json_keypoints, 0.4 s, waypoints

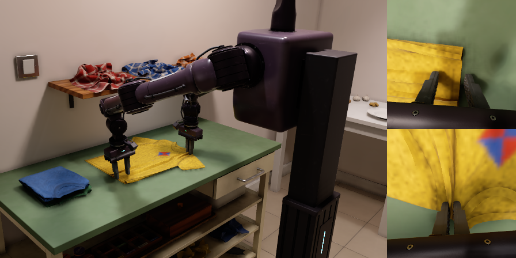R 585 -194 794, 1 0 -100, 100 0 1, 6. L 583 194 809, -1 -10 -100, 7 99 -10, 40. Base. Camera -550 1043 1492, 63 -70 -33, -73 -68 4
{"right": {"points": [584.3, -194.5, 914.5, 571.8, -194.5, 794.4, 597.9, -194.5, 794.5]}, "left": {"points": [583.3, 205.6, 928.7, 584.6, 223.7, 806.4, 580.6, 164.0, 812.2]}, "base": [0.0, 0.0, 0.000]}

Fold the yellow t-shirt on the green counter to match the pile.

{"right": {"points": [583.5, -194.7, 912.4, 570.1, -194.7, 792.3, 597.5, -194.7, 792.4]}, "left": {"points": [583.3, 206.7, 928.9, 582.7, 223.8, 806.3, 582.6, 164.0, 812.8]}, "base": [0.0, 0.1, 0.000]}
